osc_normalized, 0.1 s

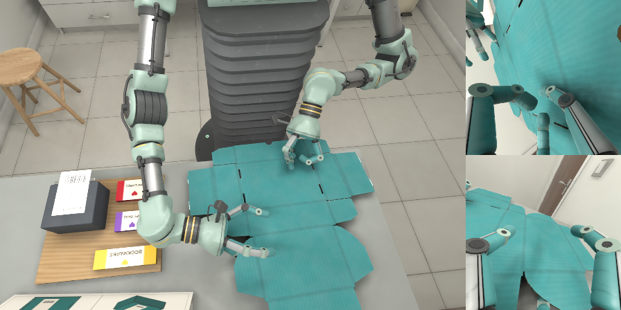R 616 -54 83, 19 97 -17, 98 -20 -5, 100, tips 0 -58 147, 50 29 147, -51 29 147. L 413 70 25, 73 -33 -60, -68 -25 -69, 9, tips 0 0 147, 16 -9 109, -16 -10 108. Base. Camera 708 -139 697, -46 5 -89, 10 100 1

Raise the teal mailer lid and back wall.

[0.000, 0.000, 0.000, 0.000, 0.000, 0.000, -0.40, 0.000, 0.000, 0.000, 0.000, 0.000, 0.000, 0.000, 0.000, 0.000, -0.003, 0.000, -0.020, 0.000, 0.000, 0.000, 0.87, 0.000, 0.000, 0.000, 0.000, 0.000, 0.000, 0.000, 0.000, 0.000, 0.000, 0.000, 0.000]
